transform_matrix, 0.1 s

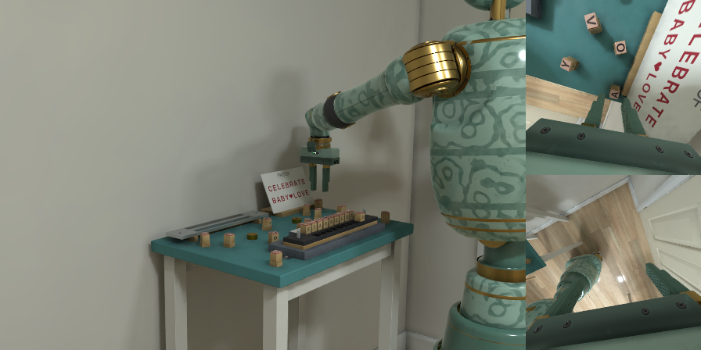R 339 -458 342, 0 0 -100, 0 -100 0, 110. L 591 51 70, -2 0 -100, 96 29 -1, 30. Base. Camera -804 1380 438, 77 -61 -17, -62 -78 1
right matrix: 1.000 0.004 0.001 0.339 0.004 -1.000 -0.003 -0.458 0.001 0.003 -1.000 0.342; gripper: 0.110
left matrix: -0.287 0.958 -0.015 0.591 0.958 0.287 0.002 0.051 0.006 -0.014 -1.000 0.070; gripper: 0.030
base: 0.000 0.000 0.000

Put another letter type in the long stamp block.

right matrix: 1.000 0.004 0.001 0.339 0.004 -1.000 -0.002 -0.457 0.001 0.002 -1.000 0.342
left matrix: -0.287 0.958 -0.001 0.594 0.958 0.287 0.005 0.052 0.005 0.001 -1.000 0.056
